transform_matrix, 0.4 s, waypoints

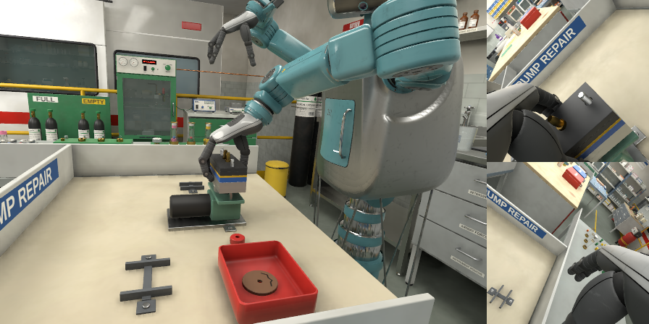R 465 -33 368, 0 0 -100, 100 0 0, 96, tips 15 -12 123, 21 106 124, 4 106 125. L 488 225 104, 0 1 -100, -99 -17 -1, 52, tips 15 -13 125, 24 -80 126, 7 -80 126. Base. Camera 535 834 284, -13 -96 -24, -99 12 6
right matrix: 0.000 1.000 -0.001 0.465 1.000 0.000 0.000 -0.033 0.000 -0.001 -1.000 0.368; gripper: 0.096; thumb: 0.015 -0.012 0.123; index: 0.021 0.106 0.124; middle: 0.004 0.106 0.125
left matrix: 0.171 -0.985 0.003 0.488 -0.985 -0.171 0.013 0.225 -0.012 -0.005 -1.000 0.104; gripper: 0.052; thumb: 0.015 -0.013 0.125; index: 0.024 -0.080 0.126; middle: 0.007 -0.080 0.126
base: 0.000 0.000 0.000

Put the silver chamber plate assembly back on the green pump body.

right matrix: 0.000 1.000 -0.001 0.464 1.000 0.000 0.000 -0.033 0.000 -0.001 -1.000 0.369
left matrix: 0.171 -0.985 0.004 0.488 -0.985 -0.171 0.014 0.225 -0.013 -0.006 -1.000 0.104; gripper: 0.066; thumb: 0.015 -0.003 0.124; index: 0.024 -0.089 0.125; middle: 0.007 -0.089 0.126
